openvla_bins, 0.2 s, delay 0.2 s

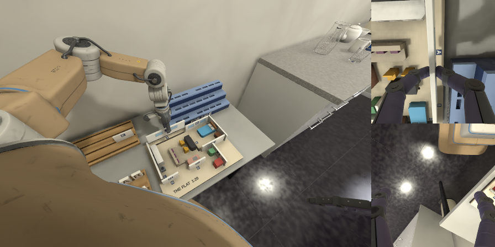R 392 226 305, 0 62 78, -88 -37 30, 126, tips 0 -74 146, 0 74 147. L -99 29 662, 0 62 78, -49 -68 54, 1, tips 0 9 145, 0 -9 146. Base. Head 29 52. Camera 660, 0 -62 -79

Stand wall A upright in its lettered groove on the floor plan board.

128 128 128 128 128 128 255 128 128 128 128 128 128 128 134 136 128 128 128 0 128 128 128 128 128 128 128 128 128 128 128
